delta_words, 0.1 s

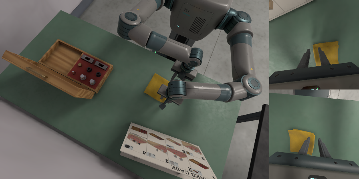R 288 828 346, -5 100 -7, 86 0 -51, 37. L 219 828 234, 6 99 11, -86 0 52, 36. Base. Camera 900, 4 94 33, 100 -4 0

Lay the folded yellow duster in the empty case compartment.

R left 7 down 35 away 2 cw 1 L left 1 down 33 away 11 cw 1 close 1 B500500500
